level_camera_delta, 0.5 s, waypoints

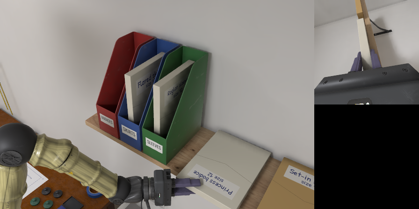R 105 672 516, 100 0 5, -1 100 0, 23. Camera 2195, -1 59 81, 100 1 0

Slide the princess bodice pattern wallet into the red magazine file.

R486467482498499501477
